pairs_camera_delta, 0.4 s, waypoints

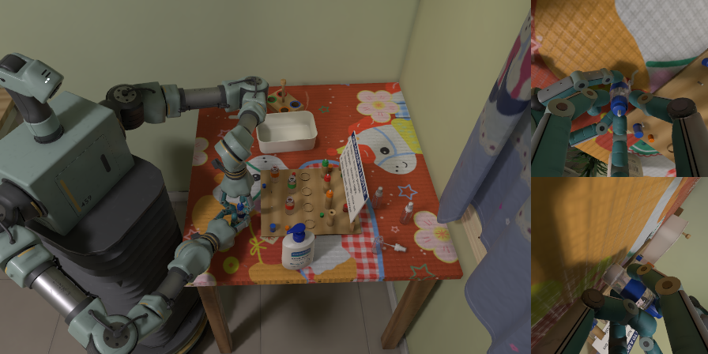R -78 125 1298, 47 -36 81, 16 -87 -47, 29, tips 0 28 102, 19 7 151, -18 6 151. L -75 82 1262, 3 64 77, 27 -75 61, 26, tips 0 21 147, 18 -11 147, -19 -10 147. Base. Camera 1102, -3 -64 -77

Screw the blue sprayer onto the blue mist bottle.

R: position x=+0 y=+2 z=+1 rotation rx=-0.3 ry=-0.2 rz=+0.5 grip=-15 thumb thumb_x=+0 thumb_y=+0 thumb_z=-1 index index_x=-19 index_y=-7 index_z=-8 middle middle_x=+18 middle_y=-6 middle_z=-8 | L: position x=+0 y=+2 z=+2 rotation rx=-0.2 ry=-2.7 rz=-3.5 grip=-1 thumb thumb_x=+0 thumb_y=-1 thumb_z=+0 index index_x=-1 index_y=+0 index_z=+0 middle middle_x=+0 middle_y=+0 middle_z=+0 | base forward=+0 left=+0 turn_left=+0.1
